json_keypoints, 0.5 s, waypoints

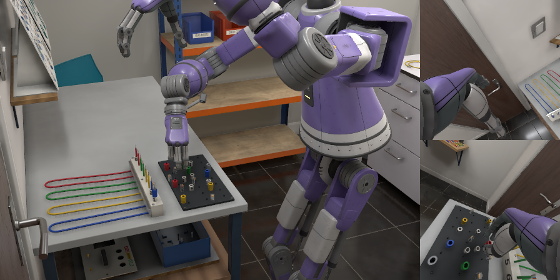R 409 -55 66, 0 0 -100, 31 95 0, 16, tips 15 31 124, 23 63 126, 6 62 125, -10 40 66. L 536 209 497, 0 0 -100, -100 0 0, 96, tips 15 12 123, 21 -106 124, 4 -106 125, -13 -107 122. Base. Camera 765 1156 773, -31 -84 -45, -94 35 -1
{"right": {"points": [408.5, -55.3, 186.4, 403.0, -72.5, 66.4, 414.4, -37.8, 66.5], "thumb": [14.5, 31.0, 124.5], "index": [23.3, 62.5, 125.6], "middle": [6.0, 62.4, 125.2], "ring": [-10.0, 40.4, 65.9]}, "left": {"points": [535.7, 209.6, 616.8, 477.9, 209.2, 496.7, 593.9, 209.2, 496.9], "thumb": [15.1, 12.0, 123.1], "index": [21.1, -105.7, 124.2], "middle": [4.0, -106.2, 125.3], "ring": [-12.5, -106.9, 121.5]}, "base": [0.0, 0.0, 0.000]}

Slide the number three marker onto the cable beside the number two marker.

{"right": {"points": [402.8, -62.4, 141.6, 397.2, -79.6, 21.6, 408.7, -44.9, 21.7], "thumb": [14.7, 30.9, 124.5], "index": [23.3, 62.4, 125.6], "middle": [6.0, 61.8, 125.0], "ring": [-10.1, 40.8, 65.7]}, "left": {"points": [535.9, 209.6, 616.6, 478.0, 209.2, 496.5, 594.0, 209.2, 496.7]}, "base": [-0.1, 0.0, 0.000]}
